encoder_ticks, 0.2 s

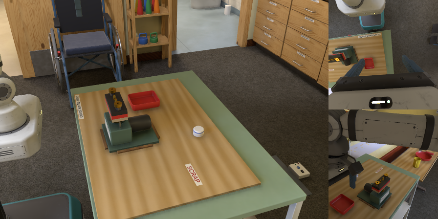R joints -29 -5 97 0 88 29, 390 181 383, 0 0 -100, 0 100 0, 110. Torso joints 461. Base. Camera 367 -1162 746, 23 81 -54, 96 -27 0
1721,1994,3151,2048,3047,2375,110,461,0,0,2048

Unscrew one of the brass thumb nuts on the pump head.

1740,1989,3165,2048,3038,2379,70,461,0,0,2048
